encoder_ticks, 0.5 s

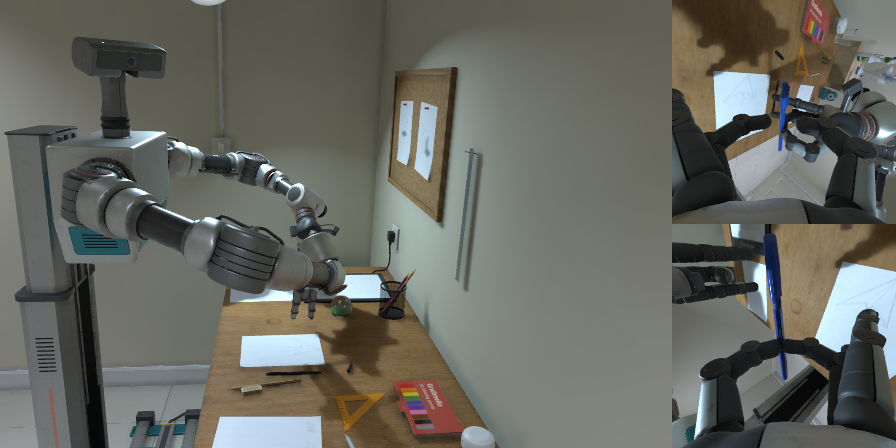R joints 81 38 -108 95 -48 41 -77, 490 -12 168, -17 73 -66, 18 -64 -75, 1, tips 0 -13 129, 23 86 142, 0 6 131, -23 79 145. L joints 77 45 -94 100 -71 35 -40, 546 43 206, 15 -75 -65, 14 -63 76, 26, tips 0 23 129, 23 -103 129, 0 -21 131, -23 -103 129. Torso joints 693. Base. Camera 425 -1299 697, 12 96 -26, 99 -12 4
2972,2480,825,3131,1498,2513,1173,1,0,-13,129,23,86,142,0,6,131,-23,79,145,2926,2564,977,3183,1245,2446,1588,26,0,23,129,23,-103,129,0,-21,131,-23,-103,129,693,0,0,2048

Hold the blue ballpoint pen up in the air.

2965,2492,829,3149,1503,2494,1189,1,0,-7,125,23,89,140,0,-2,126,-23,78,145,2924,2556,974,3180,1238,2440,1593,25,0,22,129,23,-103,129,0,-21,131,-23,-103,129,693,0,0,2048
